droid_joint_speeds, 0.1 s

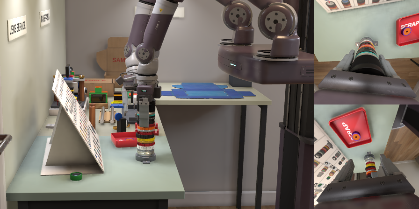R joints 14 42 37 87 55 35 -155, 419 -171 134, 0 48 -87, -100 0 0, 77. L joints -29 42 32 84 0 21 -170, 415 -3 133, 0 0 -100, -33 -94 0, 70. Torso joints 866. Base. Camera 672 1644 542, -17 -96 -21, -99 17 2

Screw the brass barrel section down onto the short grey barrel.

[0.00, 0.00, 0.00, 0.00, 0.00, 0.00, 0.00, 0.17, 0.03, -0.01, 0.00, 0.00, 0.10, 0.00, 0.09, 0.26, 0.000, 0.000, 0.000, 0.00]
